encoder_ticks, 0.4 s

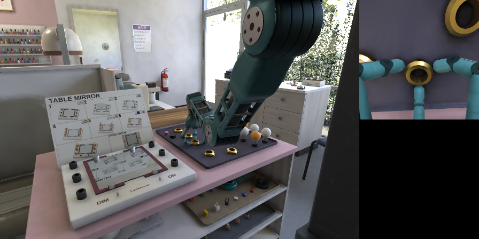R joints 16 30 77 -12 -70 -162, 583 -164 8, 0 0 -100, -83 55 0, 51, tips 0 -35 140, 29 17 138, -29 17 139. Torso joints 696. Base. Camera -177 359 427, 82 -48 -30, -51 -86 -2
2225,2392,2927,1906,1257,207,51,0,-35,140,29,17,138,-29,17,139,696,0,0,2048

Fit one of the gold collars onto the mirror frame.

2225,2390,2914,1905,1272,210,43,0,-30,137,26,16,137,-25,15,137,696,0,0,2048
